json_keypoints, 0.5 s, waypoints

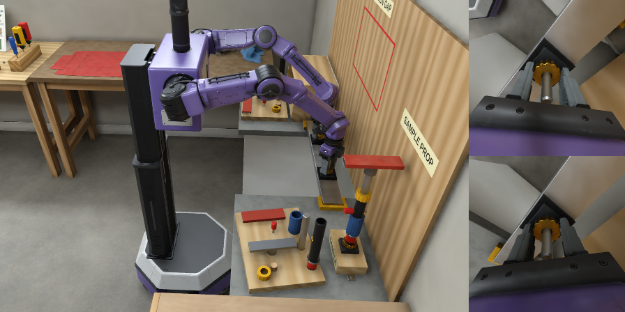R 616 -121 859, 0 0 -100, 65 76 0, 43. L 618 119 859, 0 0 -100, 87 49 0, 43. Base. Camera 283 -1321 1808, -2 80 -60, 100 4 1
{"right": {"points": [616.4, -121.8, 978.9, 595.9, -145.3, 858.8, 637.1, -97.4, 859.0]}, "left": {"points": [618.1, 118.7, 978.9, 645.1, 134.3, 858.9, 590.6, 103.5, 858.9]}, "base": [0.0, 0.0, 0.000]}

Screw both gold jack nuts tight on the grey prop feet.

{"right": {"points": [616.7, -122.5, 978.6, 592.1, -111.9, 858.7, 641.1, -132.2, 858.6]}, "left": {"points": [617.9, 118.5, 978.7, 637.5, 101.3, 858.7, 598.5, 136.5, 858.7]}}
